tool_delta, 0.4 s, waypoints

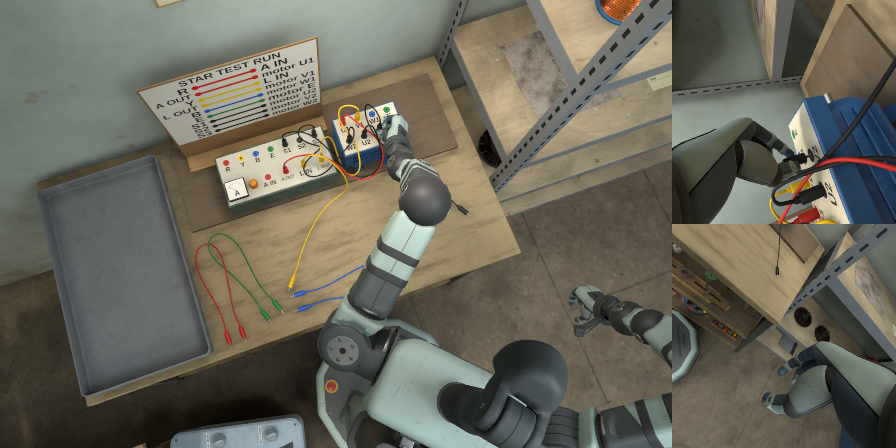R 577 1297 100, 2 94 -33, -9 33 94, 17, tips 12 19 104, 13 60 105, 6 36 62, -8 34 55. L 114 1265 564, -55 71 44, -57 7 -82, 1, tips 11 -30 104, 13 -48 106, 6 -38 52, -8 -36 47. Base. Camera 2268, 0 97 24, 100 0 0

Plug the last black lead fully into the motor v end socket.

R500500500500500500499t500500500m500500500r500500500 L501499500500500500499t504481492i504521490m500500500r500500500 B500500500
